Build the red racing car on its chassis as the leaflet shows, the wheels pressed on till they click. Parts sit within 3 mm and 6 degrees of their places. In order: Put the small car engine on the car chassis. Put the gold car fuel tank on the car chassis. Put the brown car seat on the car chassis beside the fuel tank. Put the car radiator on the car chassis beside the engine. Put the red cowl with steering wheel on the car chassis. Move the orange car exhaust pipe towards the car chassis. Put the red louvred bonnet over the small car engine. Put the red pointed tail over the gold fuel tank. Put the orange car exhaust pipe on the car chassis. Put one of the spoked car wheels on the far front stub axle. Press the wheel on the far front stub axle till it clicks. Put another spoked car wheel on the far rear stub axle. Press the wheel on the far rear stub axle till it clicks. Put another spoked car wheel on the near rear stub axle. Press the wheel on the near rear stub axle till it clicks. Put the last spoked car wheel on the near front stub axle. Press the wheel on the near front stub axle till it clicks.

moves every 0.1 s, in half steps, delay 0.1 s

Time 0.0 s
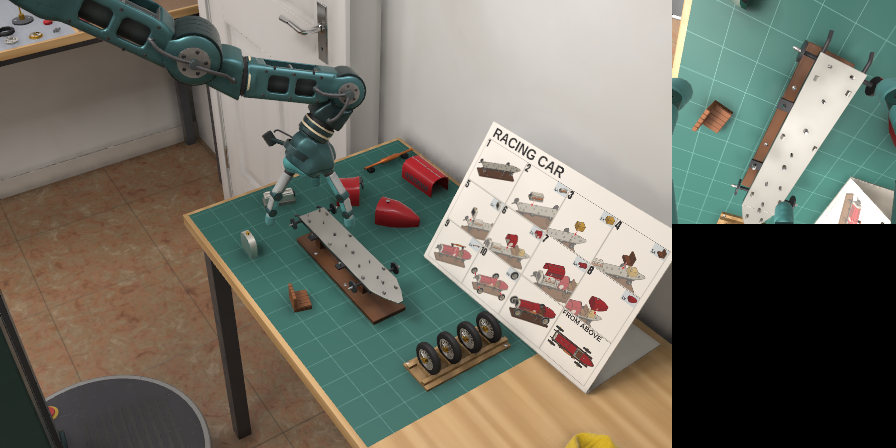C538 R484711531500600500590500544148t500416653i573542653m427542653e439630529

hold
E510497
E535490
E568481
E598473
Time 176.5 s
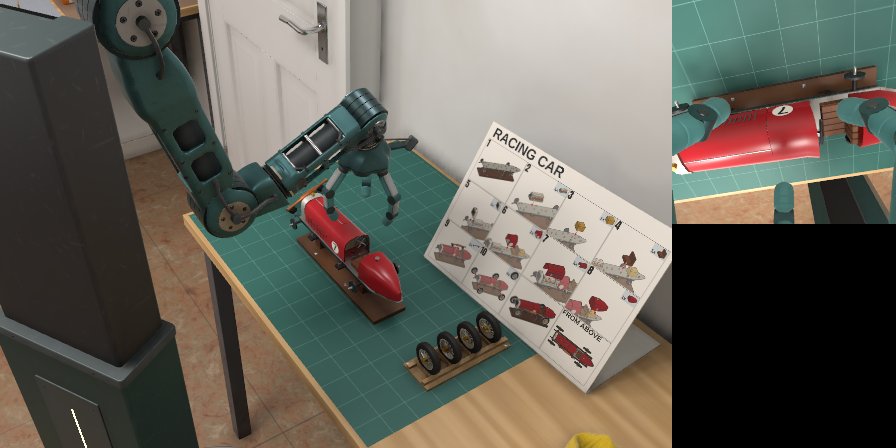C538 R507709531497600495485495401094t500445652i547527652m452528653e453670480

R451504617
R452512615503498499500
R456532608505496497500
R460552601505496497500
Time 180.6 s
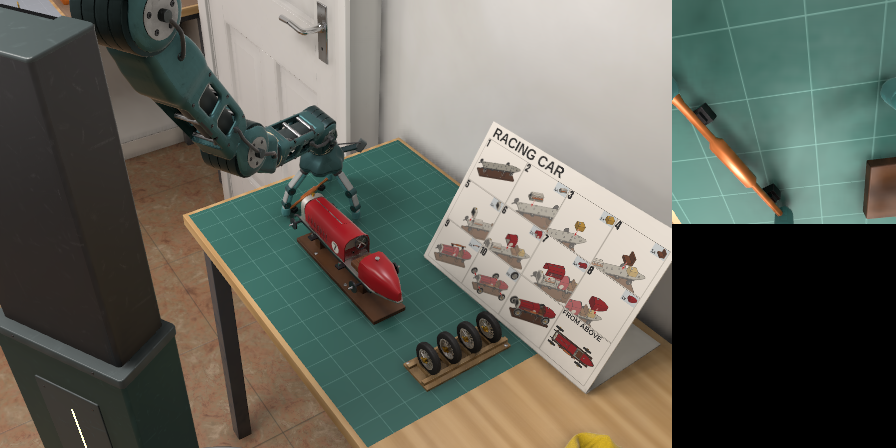C538 R488743578500600500489500401148t500409648i573542650m425543649e455661507

Ri500500502
Rt500503501i501500500m501500500
Rt500509504i493496503m510494505
Rt500507505i498499502m504498503
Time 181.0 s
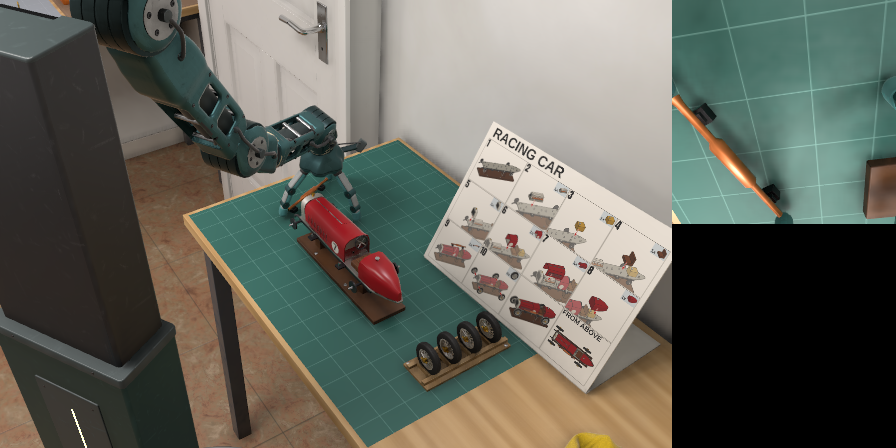C538 R488743578500600500489500401148t500408647i576544650m420546648e455661507

Rt500500501i498499502m506497504
Rt500498499i497498501m497502498
Rt500502500i492495502m504498501
Rt500509503i487492504m508495503
Rt500512504i483490504m516491506
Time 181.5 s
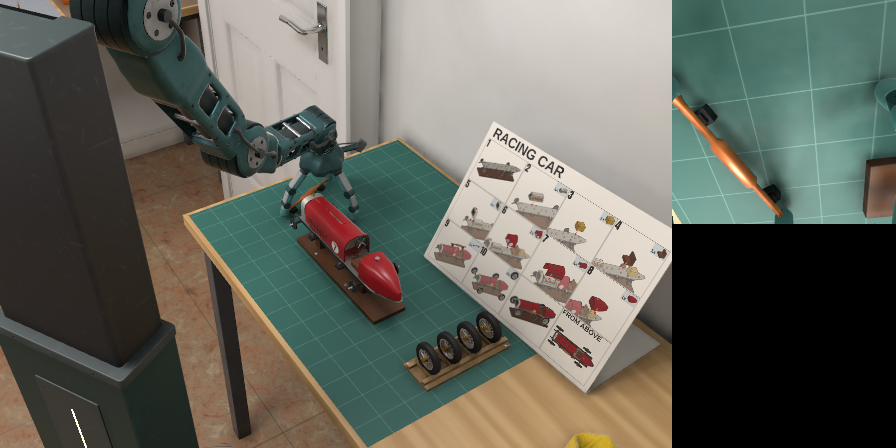C538 R488743577500600500489500401148t500409649i571541653m422545649e455661507

Rt500511504
Rt500512505i489494502m517490507
Ri494496501
Ri496498500m515491506
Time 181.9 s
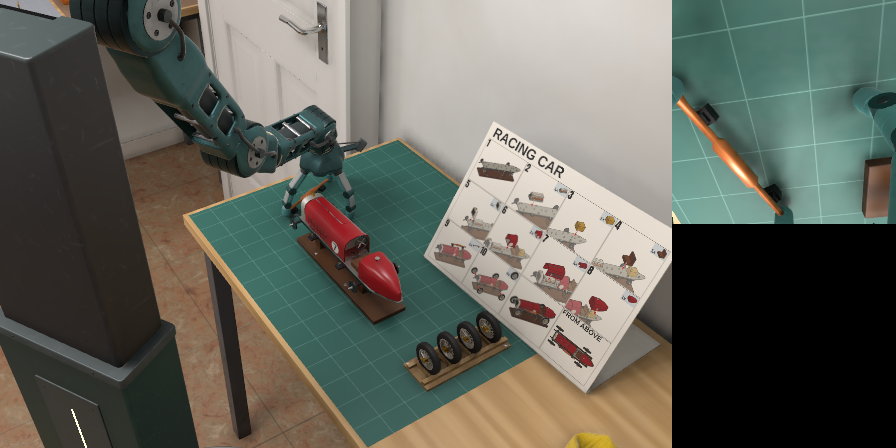C538 R489743577501600500489500401146t500411650i559534656m424544650e455661507

Ri499499500m515490505
R498500499m514490505
R500490500t499513504m514489505
R500480500t499513504i495497501m513489505
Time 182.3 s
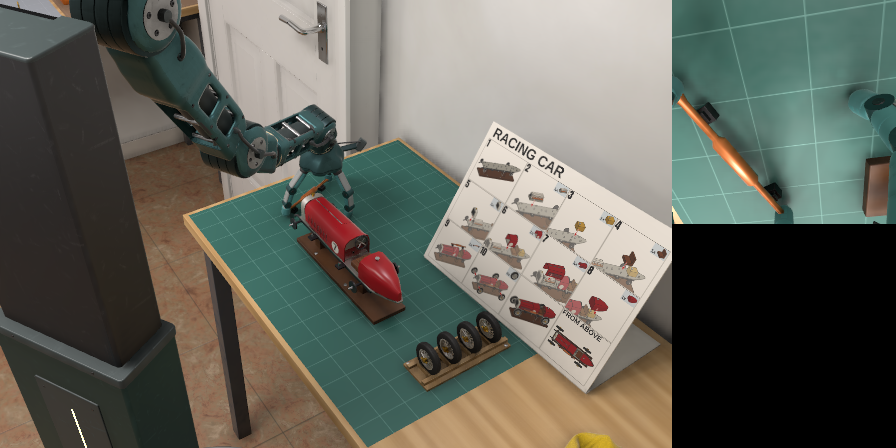C538 R488742578501600500489500401144t500411650i556532656m425543651e455661507

R502474501t499513504m513489505
R500476500t499512504m514489506
R500486500t499512504i499499500m514489506
Rt499511503i501501499m513490505
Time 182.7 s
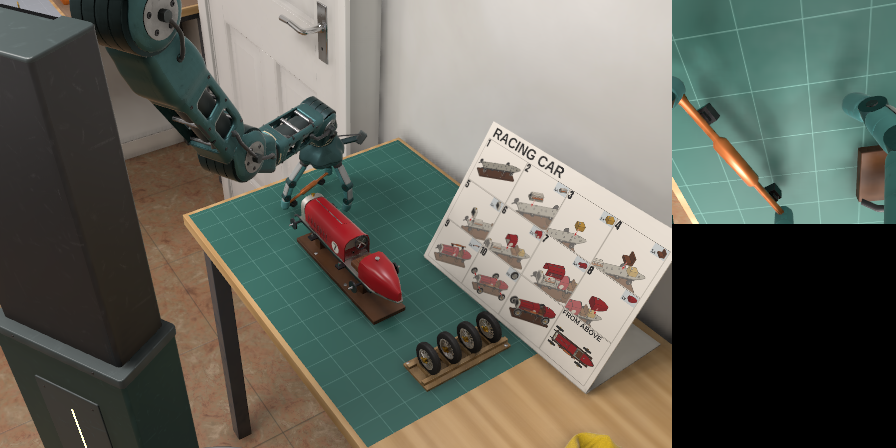C538 R488737578501600500489500401141t500412650i552530657m424544650e454662505

Rt499509503i503502500m512491505
Rt499507502i506503499m509492504
R500494500t499505502i509505499m506495503
R500480500t499504502i508505498m505496502
R499460497499498497500m504496502
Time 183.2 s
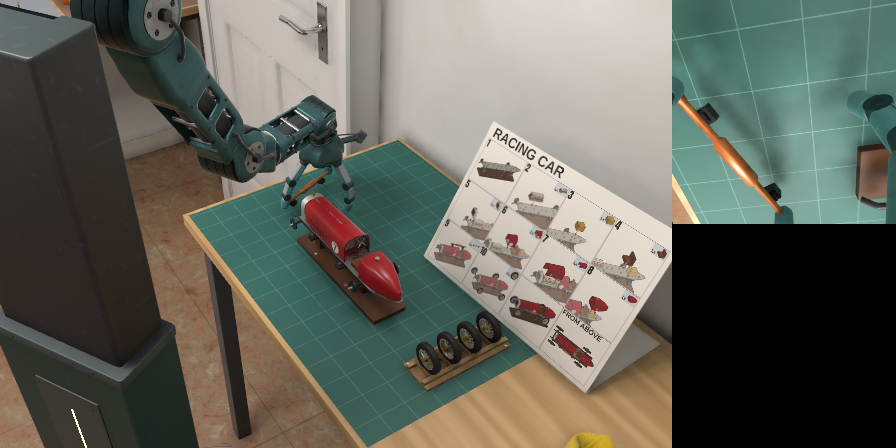C538 R488737578501600500489500401145t500411650i557533656m424544650e454662505

R498440493496490492500t499507503i501500500m508494504
R495428488493478481500t499511504i493496501m512490505
R494422479487464467500t499513504i490494502m515489506
R490420470480450456500t499512504m515489506
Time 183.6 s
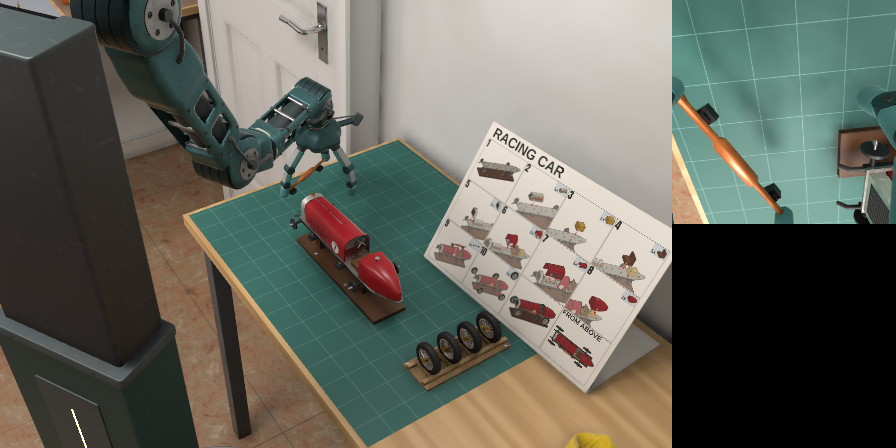C538 R488726576508600498497498400148t500411650i560535655m424544650e452664502

R490424465476442451500t499512504m515489506
R490430464474436448500t499512503m515489505
R491438462472434447500t499512504m514489505
R492450460470432449500t499510503i501500500m513490505
